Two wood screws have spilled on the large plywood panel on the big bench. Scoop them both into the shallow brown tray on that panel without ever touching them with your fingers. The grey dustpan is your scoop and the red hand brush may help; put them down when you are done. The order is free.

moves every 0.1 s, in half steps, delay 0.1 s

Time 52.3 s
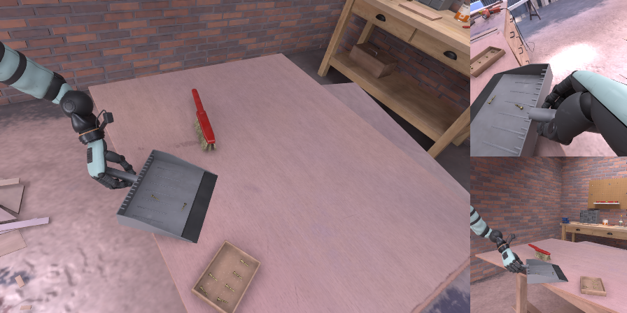C546 R447669376572570506481527406014t515529624i522562625m505555626r489554621l471554609e365574382

R500492500501500497500t503527489i499483494m500490495r500499500l500499500
R497486499499500494500i499482494r500498500
R496476500498500492500t504529488i498481493
R497468502497500488500t505532486i498479492m500490495
R495462499498500485500t506536483i498477491m500489495
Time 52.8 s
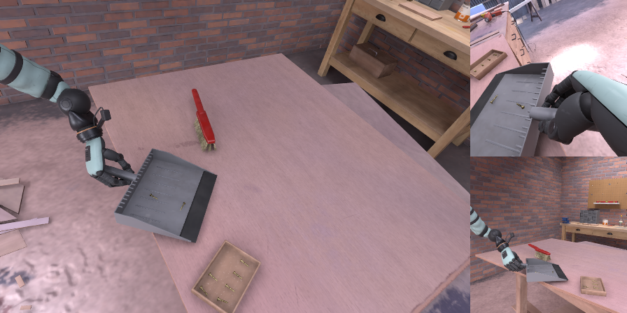C546 R446666376574568505482527406012t514532624i522563625m505554625r489552621l471554609e362574381

R496460500498500485500t506537481i498476490m500489494
R496474500
hold
hold
hold
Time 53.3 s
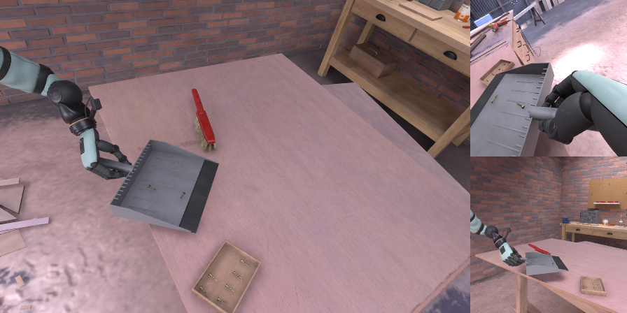C546 R445659376579561505484528405011t514532623i522563625m505553625r489552621l471553609e358574377

R503490461489500497500
R504480424479500500500
R503478408474502503500
R505478412476502502500
R505478412475500501500
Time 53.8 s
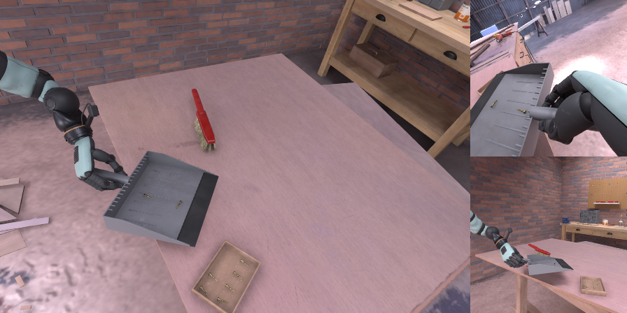C546 R446656362578563497483515403011t514532623i522563625m505553625r489552621l471553609e357574376

R502478411473500502500
R503480413474502503500t506536482i498475489
R505480412476502502500
R505480412476502502500
R504480410475502501500
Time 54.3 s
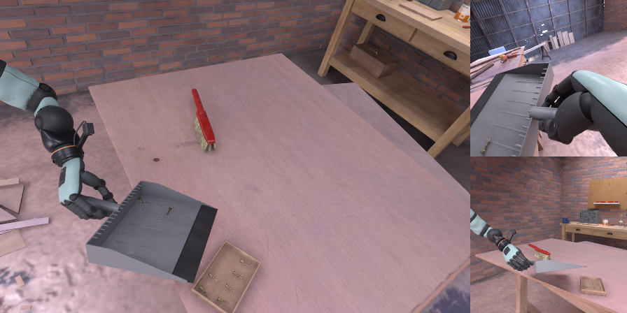C546 R447650337575564482483492402011t514532624i522563625m505553625r489552621l471553609e355574376

R505480412475500501500
R504480410474500503500
R506480411474502503500
R505482416478502501500
R502490451486500499500
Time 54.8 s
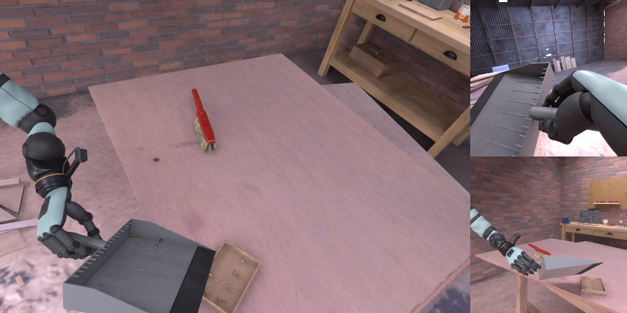C546 R448645312572561466483468407011t514532624i522563625m505553625r489552621l471553609e361574376

R498496485
R501498502
hold
hold
hold
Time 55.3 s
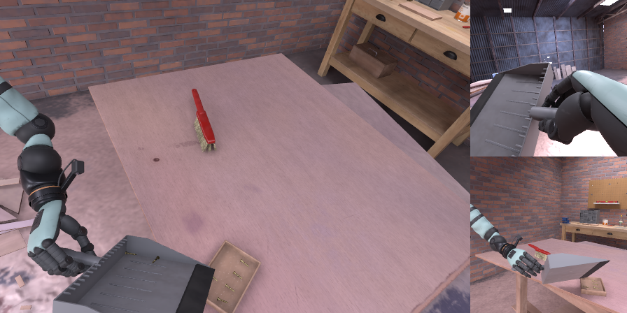C546 R448644305572559463484463409011t514532624i522563625m505553625r489552621l471553609e364574375

R520480498501502513500t507537482i498475489m500490495
R539460496503504529500
R550452494505502532500
R545454495506502531500
R544454496504500528500
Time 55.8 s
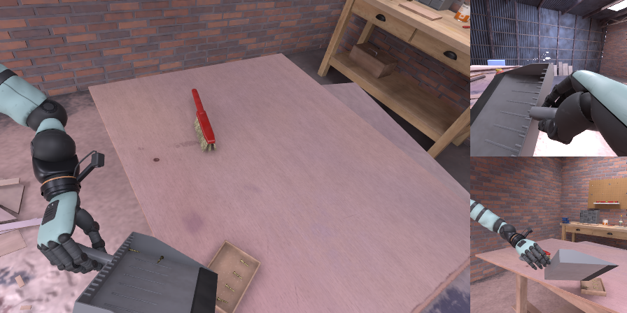C546 R454638305560571463489462408011t515532624i522563625m505553625r489552621l471553609e365574376

R545454495503500526500
R542458492503500529500
R544460493503500526500
R538466494503500521500
R535470496503500517500
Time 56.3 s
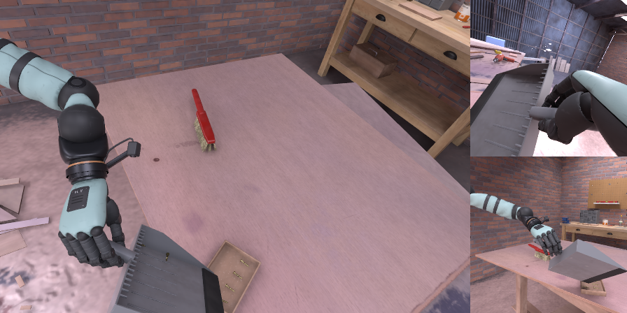C546 R466626303535588467499465406011t515532624i522563625m505553625r489552621l471553609e377572374

R532474495503500517500
R534476494501500518500
R534476494501500518500
R536476495503500517500
R538476494503500517500
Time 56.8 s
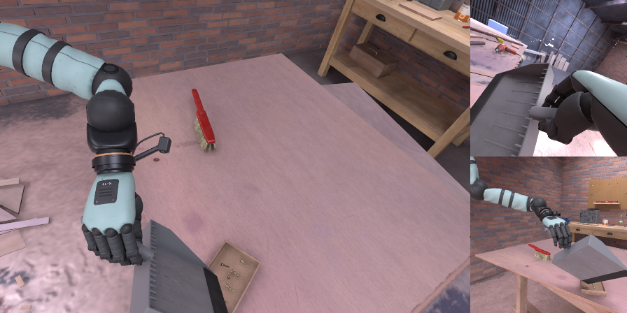C546 R475620302519593469505468405011t515532624i522563625m505553625r489552621l471553609e393567372

R540476493502500520500
R543478494502500520500
R541480495503500517500
R523486496502500511500
R508494498
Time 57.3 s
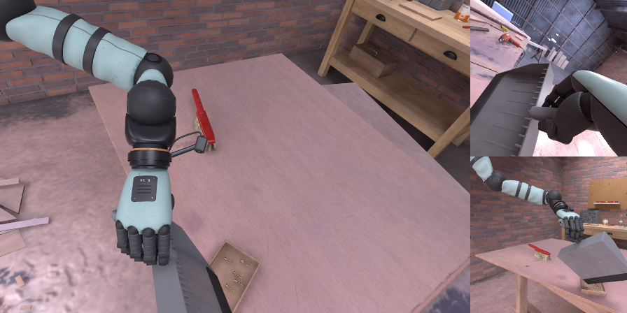C546 R484615300503596472511472405011t515532624i522563625m505553625r489552621l471553609e413556369

hold
hold
hold
Rt507536482i498474488m500491495
hold
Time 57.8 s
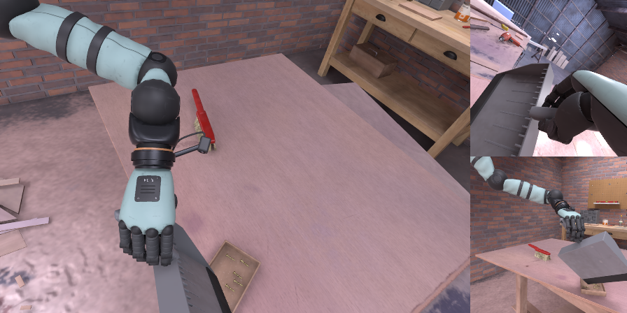C546 R485614300502596472511472405011t515532624i522563625m505553625r489552621l471553609e415555369

hold
hold
hold
R479498503508504486500
R459500512516508475500
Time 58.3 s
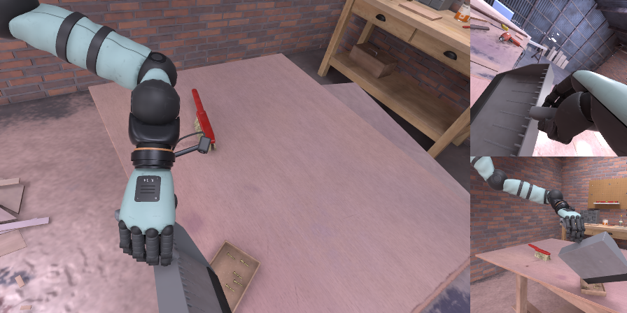C546 R485614300502596472511472405011t516532624i522563625m505553625r489552621l471553609e415555369

R447518540516510472500
R457534569514508471500
R456546583513508474500
R457548582511508475500
R463548584511508475500
